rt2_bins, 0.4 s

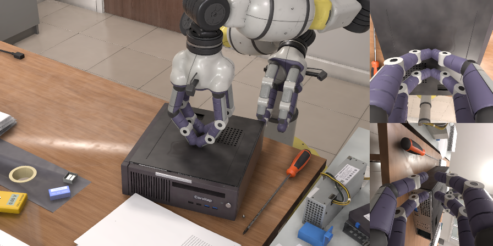R 737 340 98, 88 29 -38, 35 12 93, 14, tips 29 -20 235, 29 20 234, -29 20 234, -29 -20 235. L 943 246 120, 0 0 -100, 32 -95 0, 0, tips 29 9 233, 29 -9 233, -29 -11 233, -29 8 233. Camera 1924 924 930, -67 -50 -55, -61 79 2

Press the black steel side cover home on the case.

0 128 128 128 128 128 128 238 128 128 128 128 128 128 128 128 128 128 128 128 136 108 135 132 116 128 255 128 128 128 128 128 128 128 128 128 128 128 128
